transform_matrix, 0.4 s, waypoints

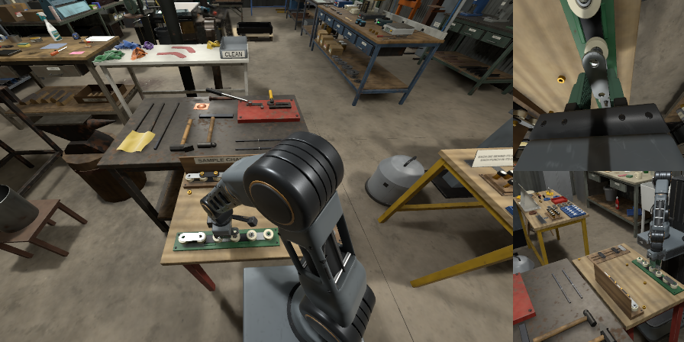R 307 259 82, 0 -1 -100, -100 0 0, 28. Base. Camera 18 163 724, 66 -3 -75, -5 -100 0
matrix: 0.003 -1.000 -0.003 0.307 -1.000 -0.003 -0.009 0.259 0.009 0.003 -1.000 0.082; gripper: 0.028
base: 0.000 0.000 0.000

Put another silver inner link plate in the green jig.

matrix: 0.004 -1.000 -0.002 0.307 -1.000 -0.004 -0.008 0.263 0.008 0.002 -1.000 0.061; gripper: 0.017
